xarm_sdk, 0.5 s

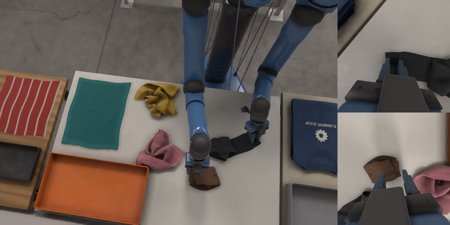R 698 -127 936, 34 3 -94, 8 -100 0, 48. L 500 147 860, 40 18 -90, 46 -89 3, 23. Base. Camera 810 -212 2039, -31 -6 -95, -14 99 -1
right.set_servo_cartesian([698.3, -127.4, 935.6, -179.9, -20.1, 4.7])
right.set_gripper_position(433)
left.set_servo_cartesian([499.9, 146.9, 860.2, 178.1, -26.2, 28.5])
left.set_gripper_position(204)
base.move(0.0, 0.0, 0.0)

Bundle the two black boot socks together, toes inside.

right.set_servo_cartesian([698.4, -127.3, 935.8, -179.9, -20.1, 4.7])
left.set_servo_cartesian([502.5, 141.8, 859.7, 178.1, -26.1, 28.5])
left.set_gripper_position(95)
